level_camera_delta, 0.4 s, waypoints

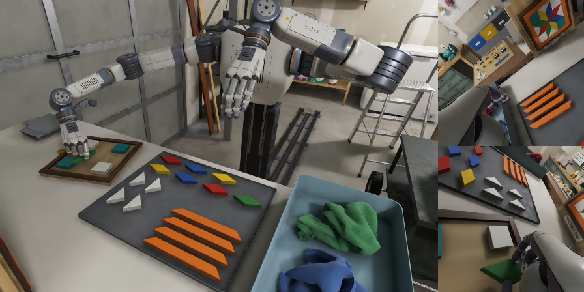R -493 559 826, 0 100 0, 60 -1 -80, 21, tips 17 21 107, 17 70 109, 6 44 63, -10 43 56, -22 42 51. L 50 249 620, 0 100 0, 45 0 89, 96, tips 15 12 123, 21 -106 124, 4 -106 125, -13 -107 122, -28 -104 102. Base. Camera 608, 1 52 86, 100 -3 0

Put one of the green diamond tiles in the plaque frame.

R483506503501505501485t500512496i502487495m500500500r500499501l500500500 L500500500 B500500500
